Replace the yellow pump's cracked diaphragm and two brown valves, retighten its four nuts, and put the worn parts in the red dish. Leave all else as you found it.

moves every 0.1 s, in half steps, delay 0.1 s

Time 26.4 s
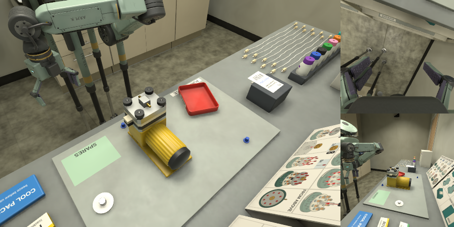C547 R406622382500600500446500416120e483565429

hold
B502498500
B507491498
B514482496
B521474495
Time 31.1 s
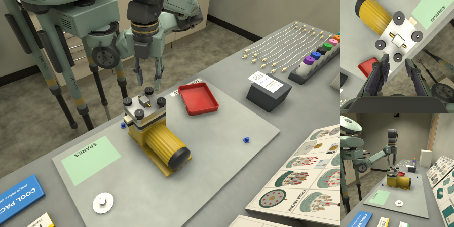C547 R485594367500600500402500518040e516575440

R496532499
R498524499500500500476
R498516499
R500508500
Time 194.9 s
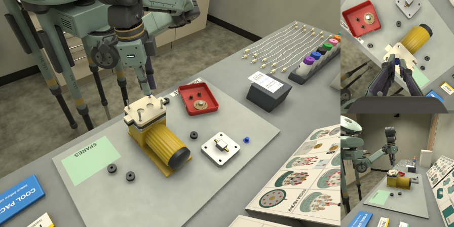C547 R485594357517598498492500400009e513569433

R500540500
hold
R500502500
hold
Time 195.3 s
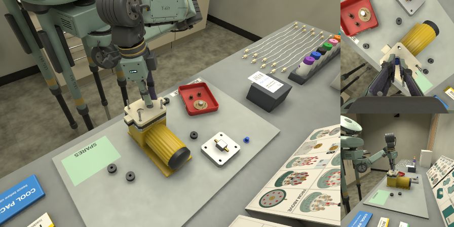C547 R485601357517598498492500400009e514571433

hold
hold
R500506500
R502512501
R502516501
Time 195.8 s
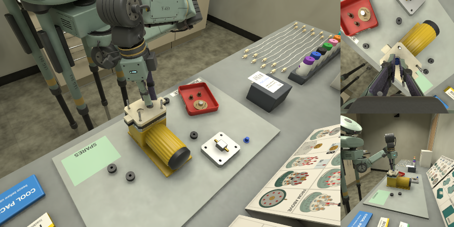C547 R485602357517598498492500400009e514572434

R500514500
hold
R500504500502500501510
hold
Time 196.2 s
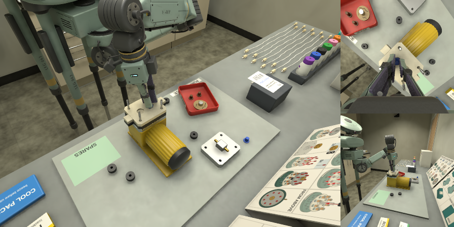C547 R485604357517598499492500400010e515573434

R500502500
hold
hold
hold
R500476500
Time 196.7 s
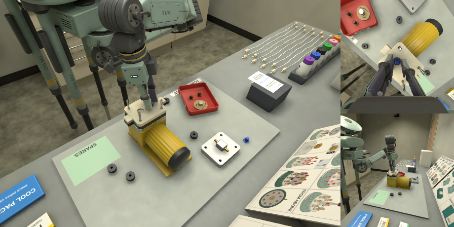C547 R485604357517599499492500400020e515573434

R500450500
R500434500
R504436500500500500508
R522448498499502502500
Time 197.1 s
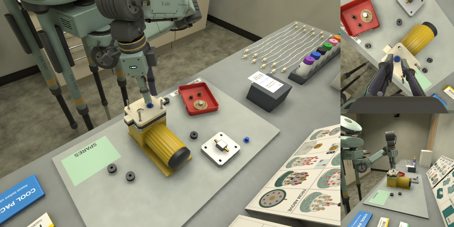C547 R485595357517599499492500400020e512568432

R544468495e497492507
R580498492500502504500e510512514
R605522488502502507500
R618540487502504507500
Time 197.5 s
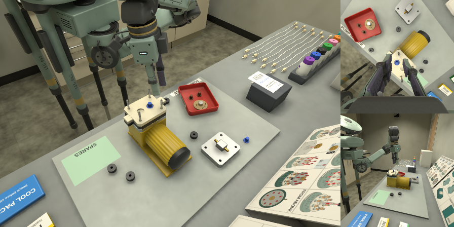C547 R497590356514599499491500400028e513570434

R622548488500504504500e522540510
R618552487500504504500e511520517
R620554487500504504500e509518510
R618554487500504504500
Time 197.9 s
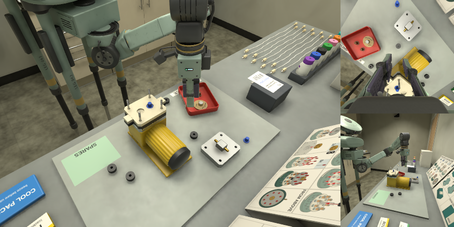C547 R521600353509600500488501401028e517576436

R616556488498504506500
R614558487498504506500
R612562487500504504500
R610568486500504504500
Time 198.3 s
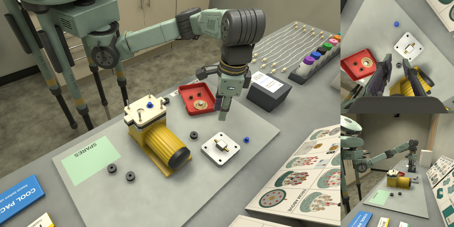C547 R545611351504600499485500401028e520584431

R603572487500502504500
R581574490499502502500
R555568491499502502500
R527544495
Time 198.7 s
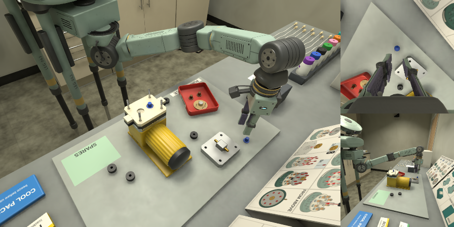C547 R564626349500600500483500401028e521591423

R511520498
hold
hold
hold
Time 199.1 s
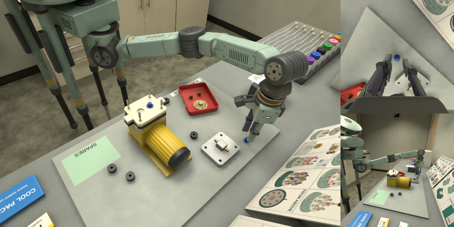C547 R566630349499600500483500401028e521593423

R499514497
R498526499
R500530500
R500524500500500500480
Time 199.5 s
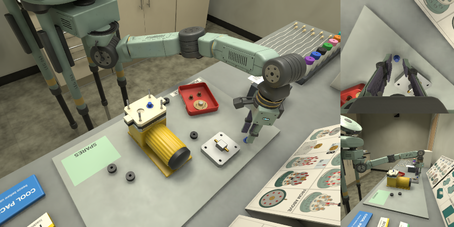C547 R566633349500600500483500401028e522595424

R500516500
hold
R502502501
hold
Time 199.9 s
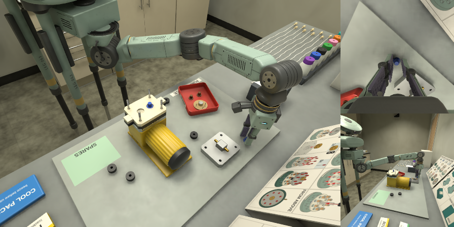C547 R566636349500600500483500401013e522596424

hold
R500500500500500500496
hold
hold
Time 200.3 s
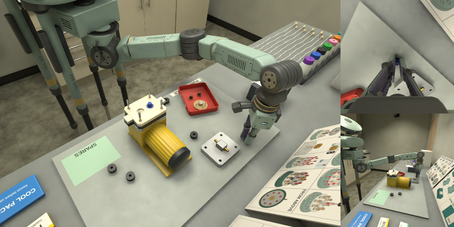C547 R566636349500600500483500401009e522596424

R491470501500506500504
R478438500500514500500
R452412501500520500500
R431410502500522500500
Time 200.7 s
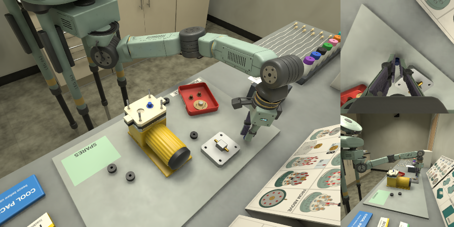C547 R563628349500600500477500403009e521591425

R413416504500522500500
R401422503500524500500
R393432505502524501500
R392440504501522503500
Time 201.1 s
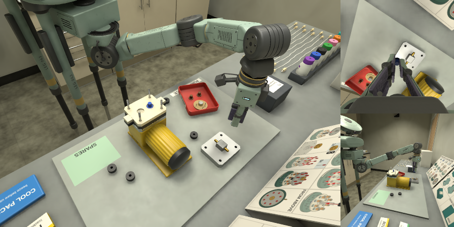C547 R545611349501600499461500408009e519583430

R387442505501522503500
R387446505501524503500
R385448506501524503500
R383452503501524503500
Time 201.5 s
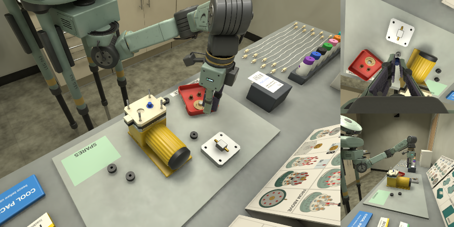C547 R522599350501600500447500415009e517577431

R383456503501524503500
R379458504501524503500e479466488
R381462504499522502500e478464485
R381468504499522502500e480470480
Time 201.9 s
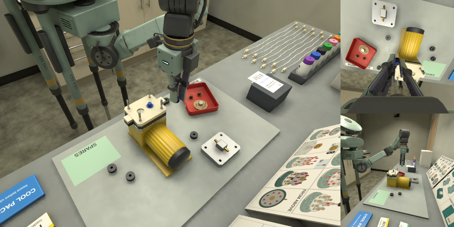C547 R499590351501600500434500425009e513570429

R398490504501520503500e489484479
R422512503501516503500
R457536501501510503500
R483554500499506502500
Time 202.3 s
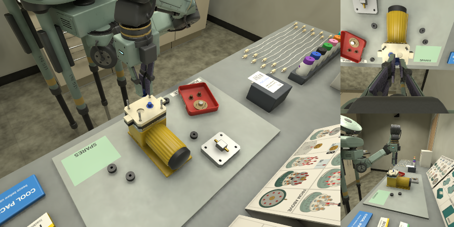C547 R480589352501600500425500434009e512569426

R496562499
R500558500
R500538500
R500516500
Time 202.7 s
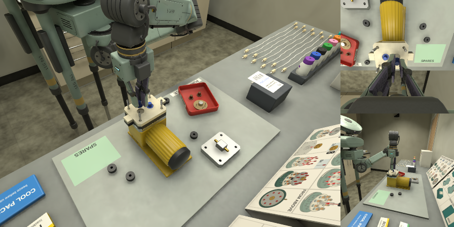C547 R479601352500600500424500435009e515574427

hold
R500500500
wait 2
R501506498
R501512498
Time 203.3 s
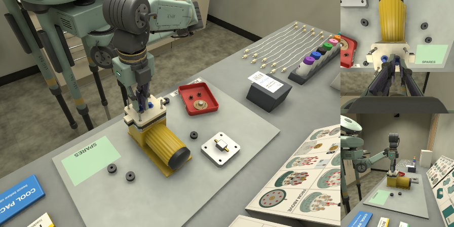C547 R479602352500600500424500435009e515575427

R501514498
R500512500
R500510500
R500506500500500500511
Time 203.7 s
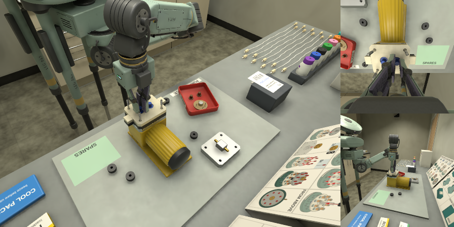C547 R479604352500600500424500435009e516576428

hold
hold
hold
hold
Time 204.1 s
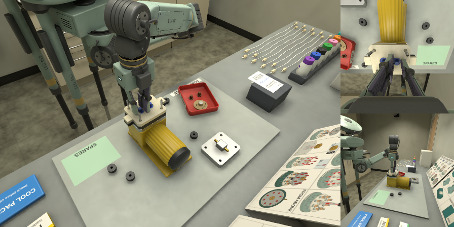C547 R479605352500600500424500435020e516576428

hold
R500476500
R500452500
R500438500
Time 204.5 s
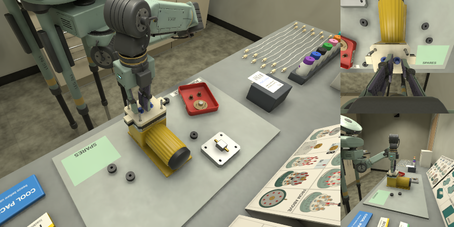C547 R479600352500600500424500435020e515574427

R502438501
R518450498
R539464493500500500518e490486498
R574490485e501502503
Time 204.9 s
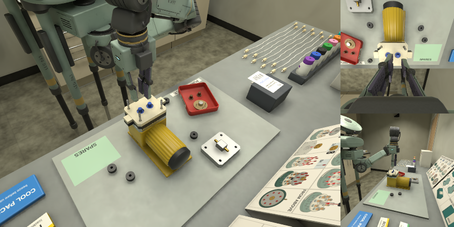C547 R483590351500600500424500435021e512570426

R602512479e509516504
R617528478e516526504
R619536479
R620542477
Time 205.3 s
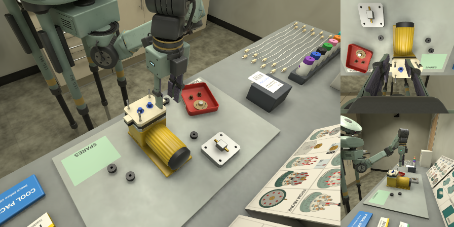C547 R505594347499600500424499435038e515574426

R615548477
R615556477
R611562478
R600576480
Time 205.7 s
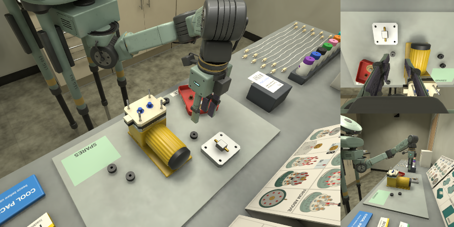C547 R528604342499600500424499435038e517581423

R588586482
R563590487e509524504
R535580492e508516512
R514550497e507510511
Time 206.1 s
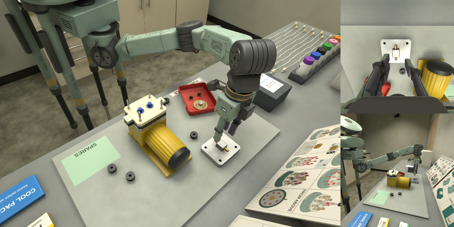C547 R541621340499600500424500435038e519587423

R504522500e504506506
hold
hold
hold
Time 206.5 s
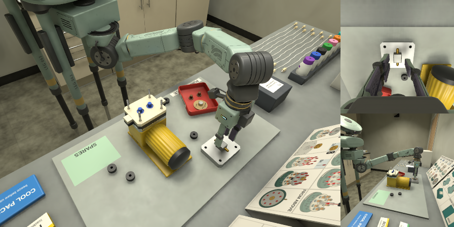C547 R542624340500600500424500435038e520588424

R501516498500498500500
R503532499
R503540499
R500530500500500500476
R498518499
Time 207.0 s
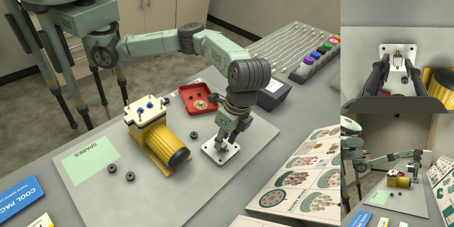C547 R542630339500600500424500435038e521591424

R500508500
hold
hold
hold
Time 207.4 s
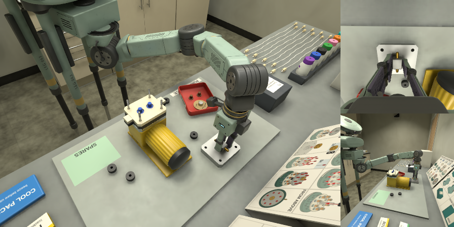C547 R542632339500600500424500435024e521592425

hold
hold
R501500503
hold
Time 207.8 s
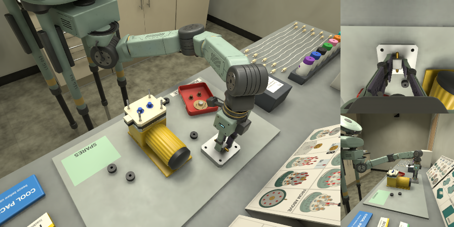C547 R542632339500600500424500435024e521592425

hold
R499468502
R495432502
R486396503
R474378505
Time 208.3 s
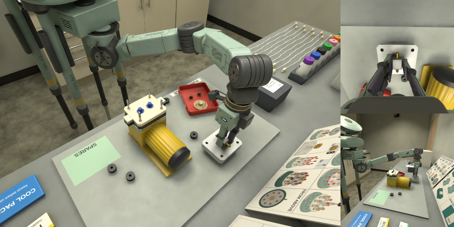C547 R541620340500600500424500435024e519586423

R460378509
R446382512
R429396518
R412412523
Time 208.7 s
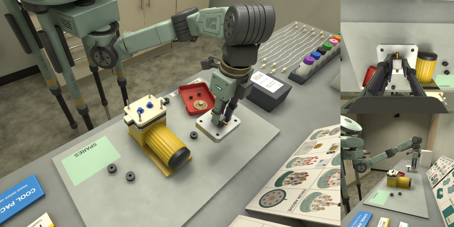C547 R531597342500600500424500435024e514574422

R398430528
R391446529e482460530
R384464529e482464530
R382478530e486472527
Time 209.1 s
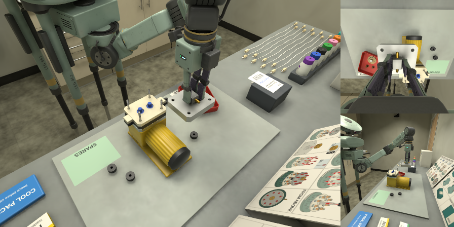C547 R509586348501600500424500435024e510566428

R377490531e489480524
R382500530e492482521
R407518525e497492514
R441528516e502502511
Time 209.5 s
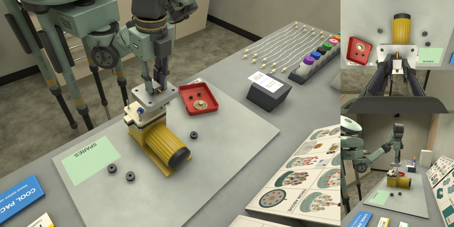C547 R486586354501600500424501435024e508562433

R472524507501500503500e505506504
R491512501e504504501
hold
R500500500
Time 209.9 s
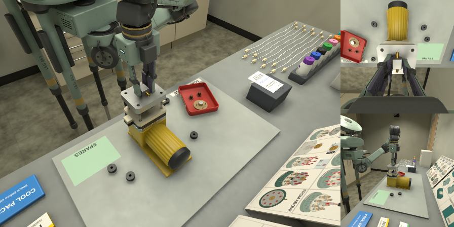C547 R483589355500600500424500435024e509563433

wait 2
R500500500
R500502500
R500506500
R499506502
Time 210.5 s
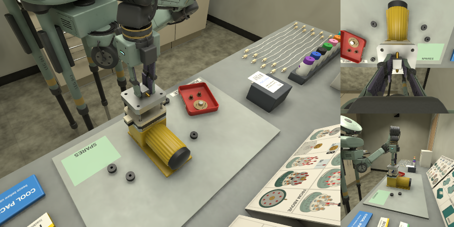C547 R483590355500600500424500435024e509564433

R499508502
R500508500
R500508500
R500496500
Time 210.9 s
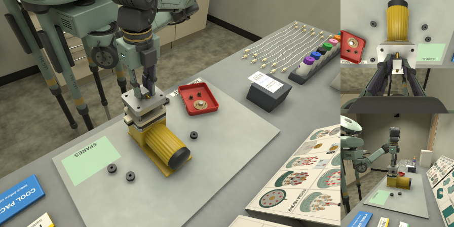C547 R483592355500600500424500435024e510565434

hold
R499490502
hold
hold
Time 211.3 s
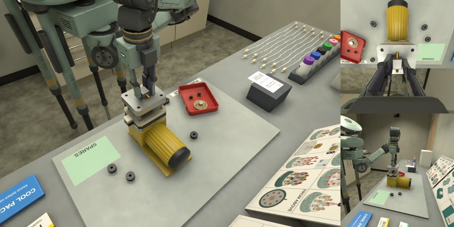C547 R483591355500600500424500435024e510564434

hold
R499492502
R499486502
R500486500
R500490500
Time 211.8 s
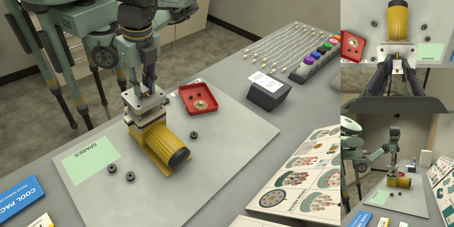C547 R483590355500600500424500435024e509564434

hold
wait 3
R498498499
hold
R499498497
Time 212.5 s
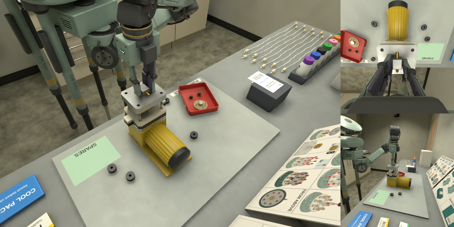C547 R483589355500600500424500435024e509564433

hold
hold
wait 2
R499500502
R499502502
